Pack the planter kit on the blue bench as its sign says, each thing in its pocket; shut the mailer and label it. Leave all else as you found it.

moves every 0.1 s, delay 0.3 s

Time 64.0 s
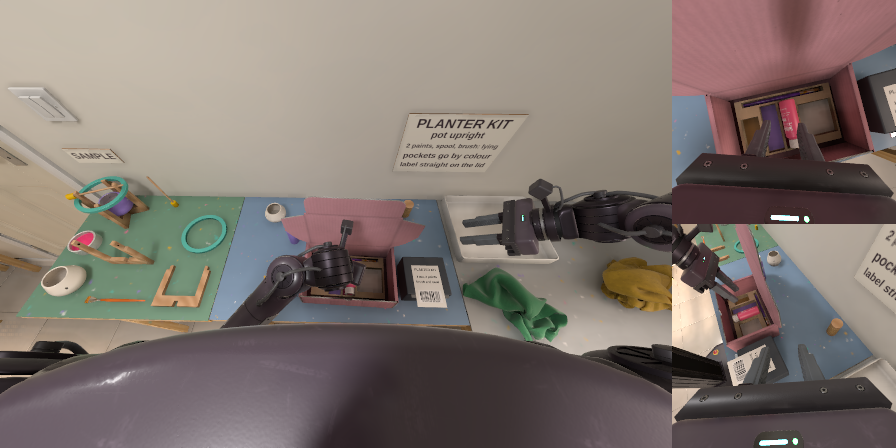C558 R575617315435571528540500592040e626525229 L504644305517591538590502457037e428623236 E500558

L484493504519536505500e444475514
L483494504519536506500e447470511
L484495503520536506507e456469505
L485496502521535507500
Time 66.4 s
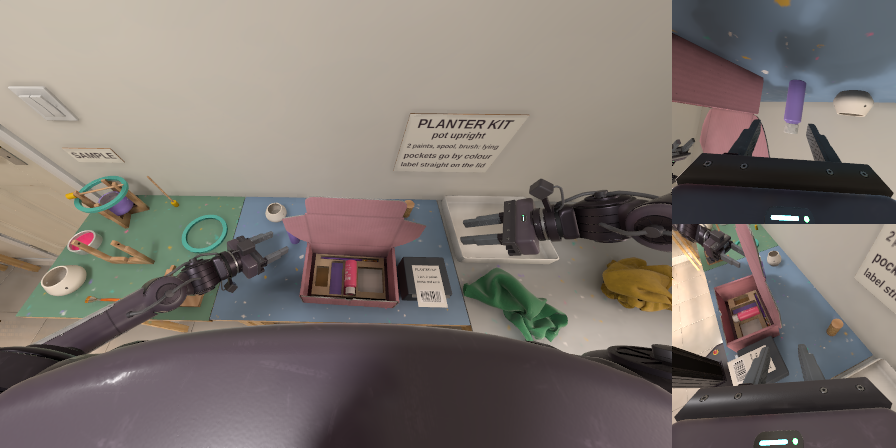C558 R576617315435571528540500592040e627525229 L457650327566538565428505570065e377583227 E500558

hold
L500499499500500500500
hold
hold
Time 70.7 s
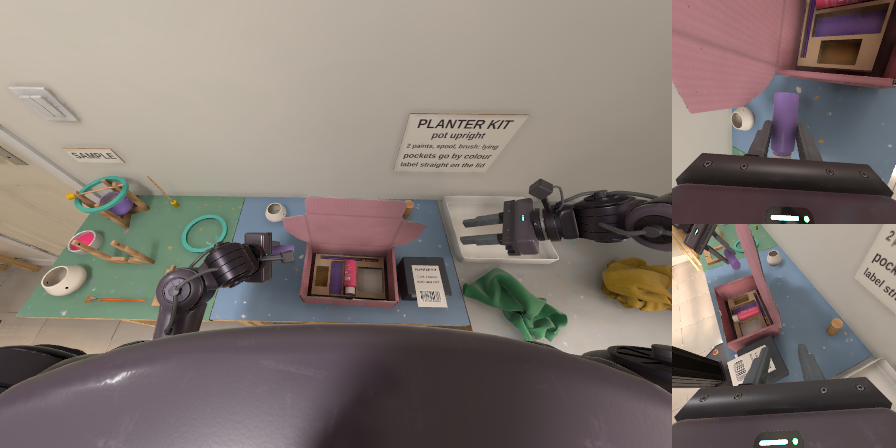C558 R576617315435571528540500592040e626525229 L459643315512585550506550414033e428618209 E500558

L528497489491466484500
L532498490491466485500
L537500491491465487500
L540502492492466489500
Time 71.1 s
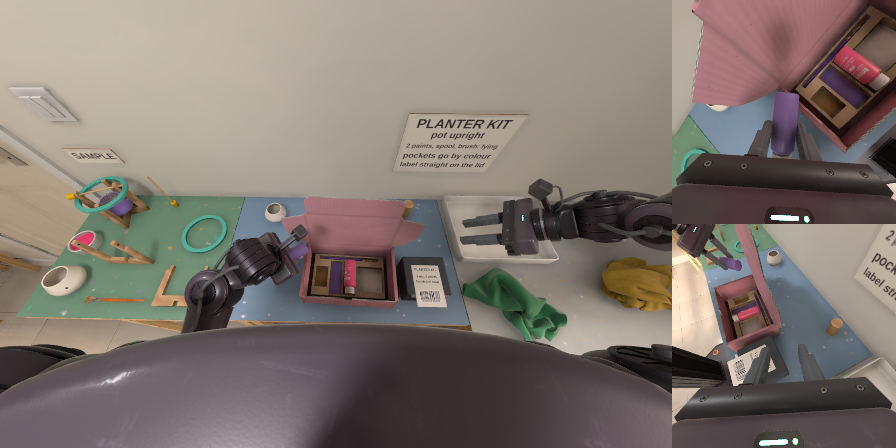C558 R575617316435571528540500592040e626525229 L470641311511590543560528425033e433619209 E500558

L540507492492468491500
L538512493492472493500
L530517495494479495500
L519520497496487497500
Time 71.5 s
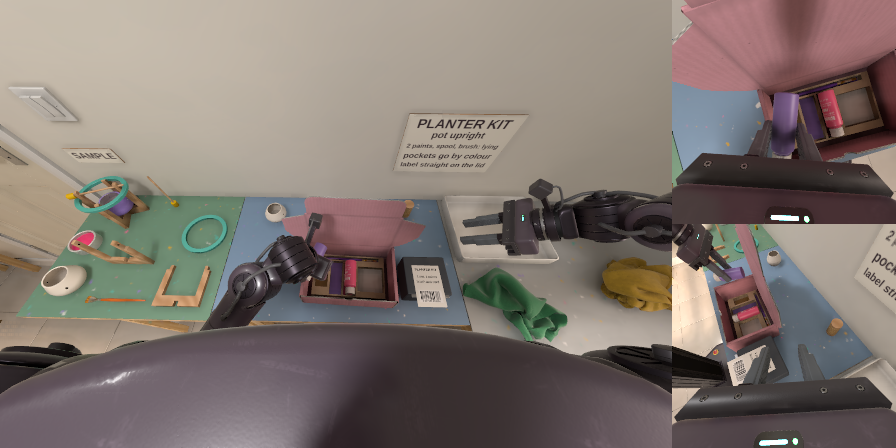C558 R576617315435571528540500592040e626525229 L485642308507593537591509459033e424621226 E500558

L509516498498494499500
L503510498
hold
L499500499500500499500
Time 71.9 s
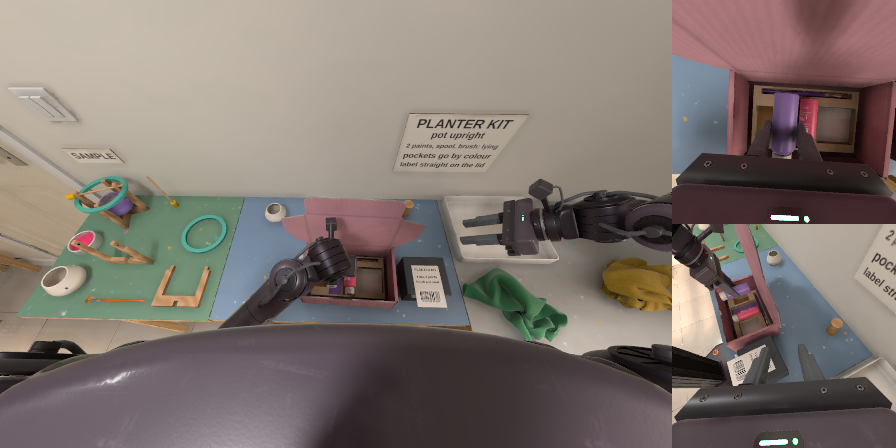C558 R575617315435571528540500592040e626525229 L498650306502596529600500492033e427623238 E500558

hold
hold
hold
L499506500
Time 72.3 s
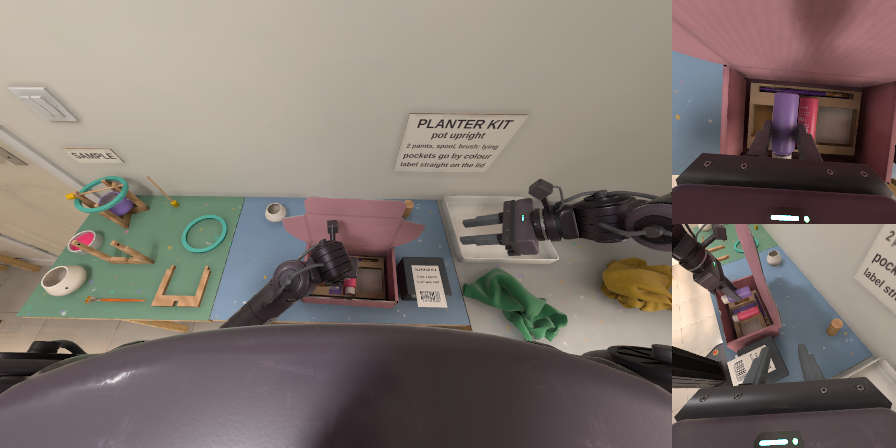C558 R575617315435571528540500592040e626525229 L499652305502596529600500493033e427623239 E500558

L499513500501499500500
L499517499
L499518499
L500515499
L500511499500500500500
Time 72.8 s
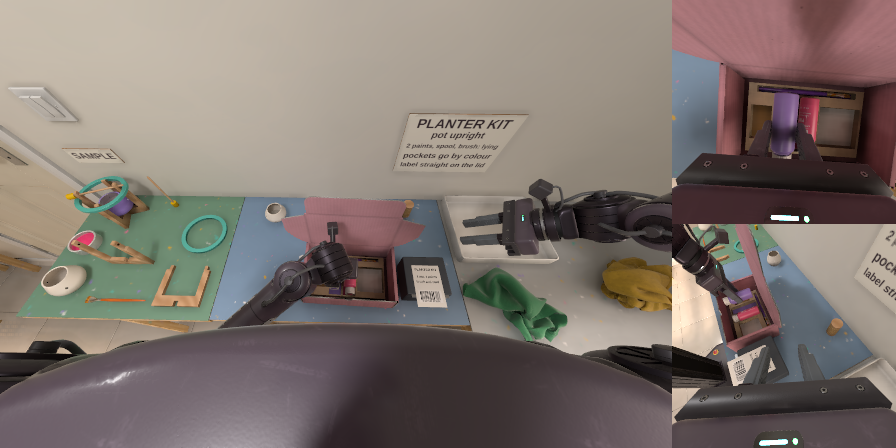C558 R575617315435571528540500592040e626525229 L499655306502596529600500493033e425622240 E500558

L499508499
L499505499
L499503499
hold
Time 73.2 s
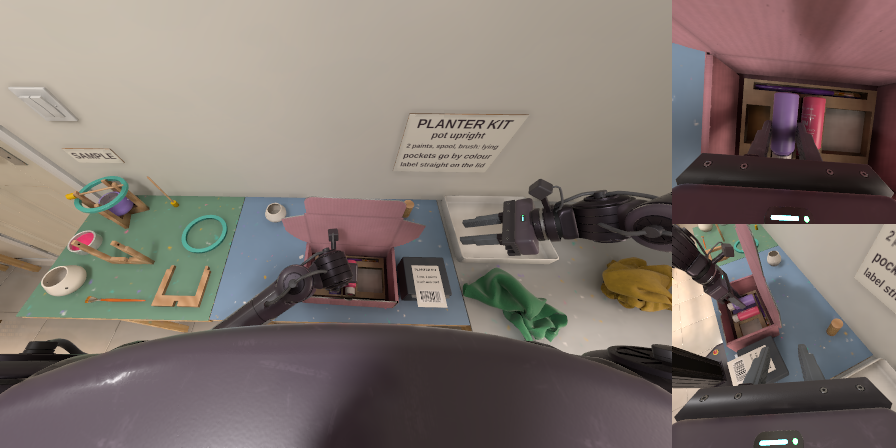C558 R575617315435571528540500592040e626525229 L499662306502596529600500493033e423622242 E500558

L499500499
hold
hold
L499500499500500500510
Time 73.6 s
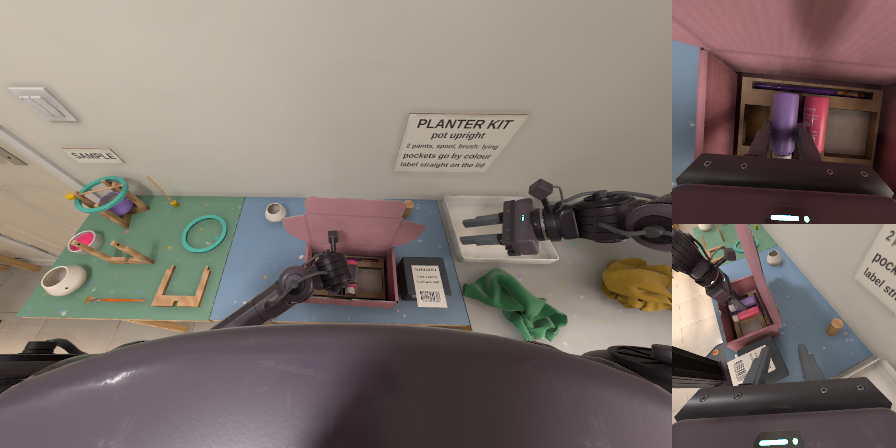C558 R575617315435571528540500592040e626525229 L499664306502596529600500493033e422621243 E500558

L499500499500500500504
hold
L500499499
hold
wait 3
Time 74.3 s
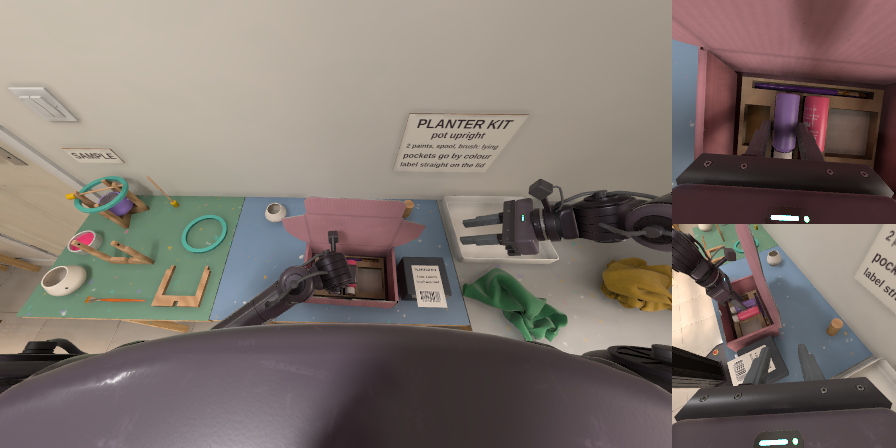C558 R575617315435571528540500592040e626525229 L499664306502596529600500493037e422621243 E500558

hold
L499492499
L499483499
L499475499
L497470500501500500500
L483469503508502498500
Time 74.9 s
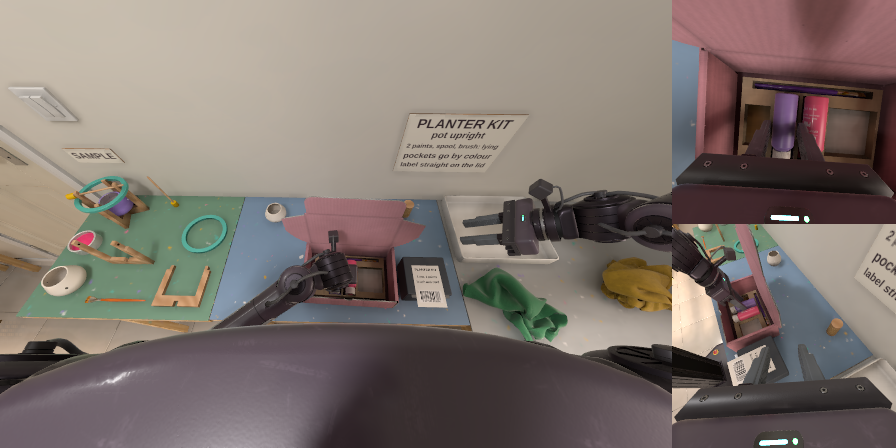C558 R575617315435571528540500592040e626525229 L499664306502596529600500493037e422622242 E500558

L469471506515504497500
L464480507517505497500
L466489507516505497500
L473494506512505498500
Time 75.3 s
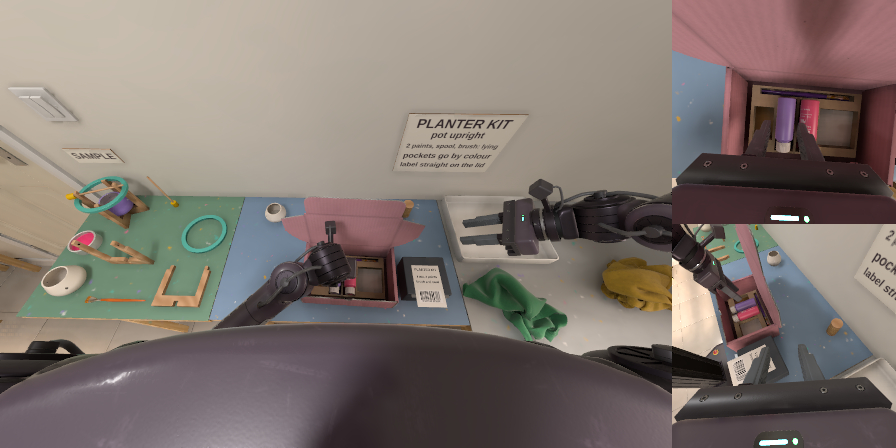C558 R575617315435571528540500592040e626525229 L496651306503594534600499492037e421621240 E500558

L480497505509505500500
L487498503508504500500
L486499503506503500500
L486500502504503500500
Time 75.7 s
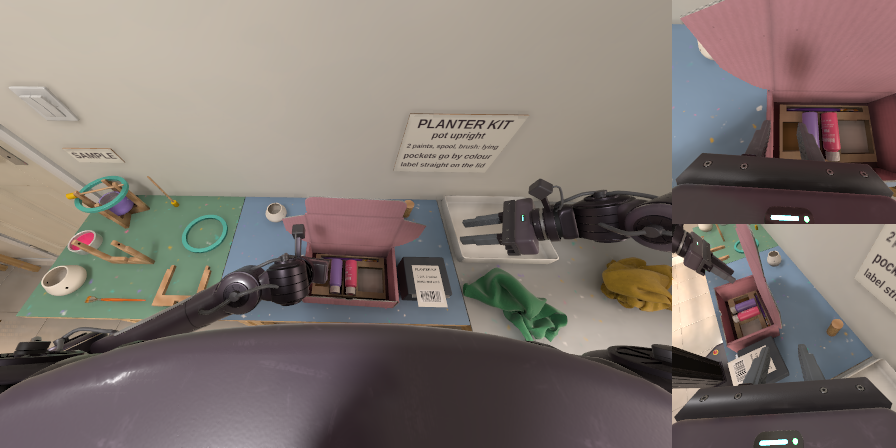C558 R576617315435571528540500592040e627525229 L483644310510583554599498484037e394605248 E500558

L486501501504503500510
L484501502505503500500
L481501503506504500521e493474507
L473501507509506501500e489481491
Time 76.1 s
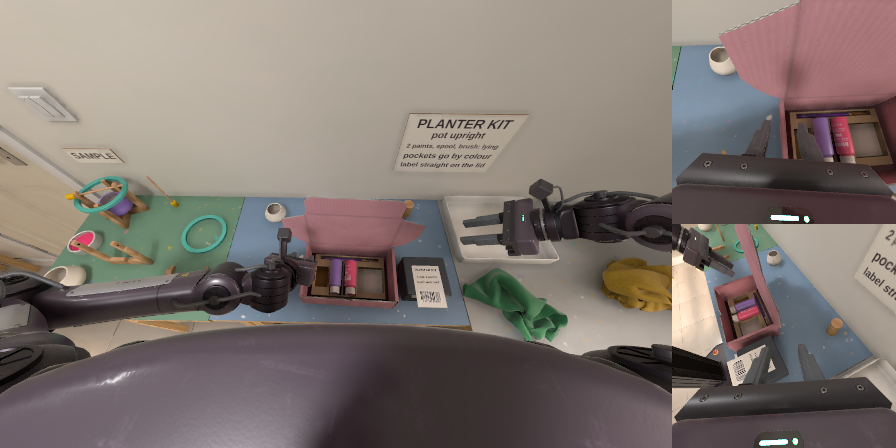C558 R576617315435571528540500592040e626525229 L477644311513578561598500479037e382583265 E500558

L462500512513510502511e482482470
L455500517515513505500
L452501520514516507510
L454503525510519510500
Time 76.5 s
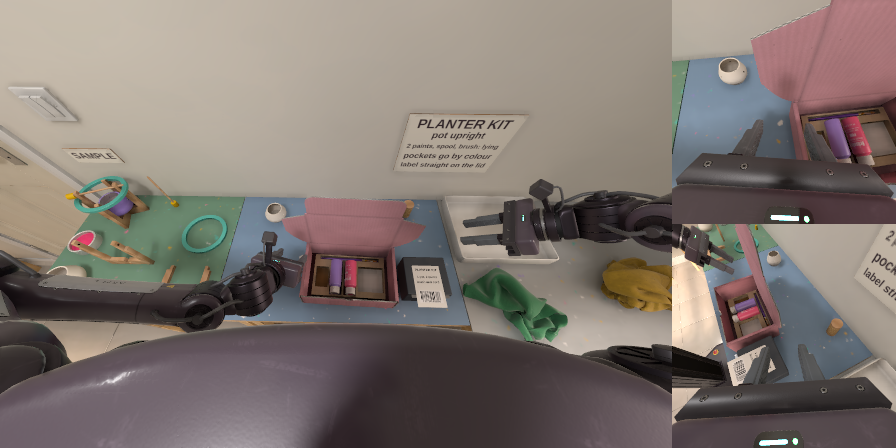C558 R576617315435571528540500592040e626525229 L468644314518572568596503472058e377570267 E500558

L457505528506521513511
L463505530501521515500
L470505531496521516509
L478503531492520517500
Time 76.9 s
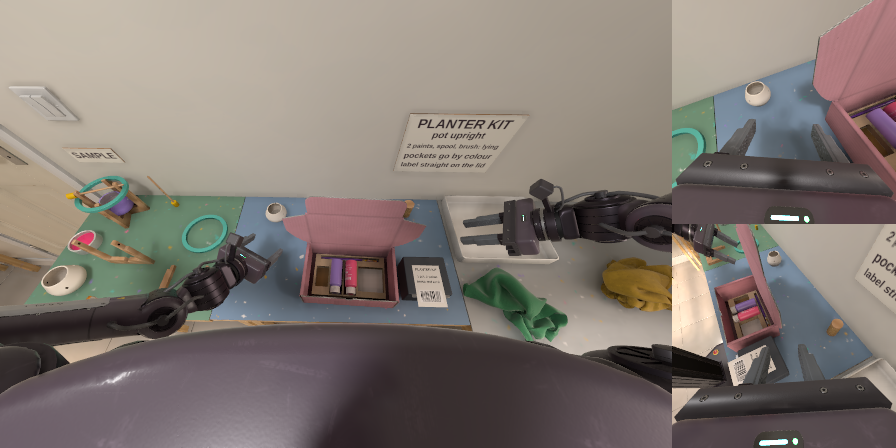C558 R576617315435571528540500592040e627525229 L451644322527560575588517455079e370559249 E500558

L486502531489518518500
L494501530486517518500
L499499531483517518500e519496562
L506498531481516517500e529492571
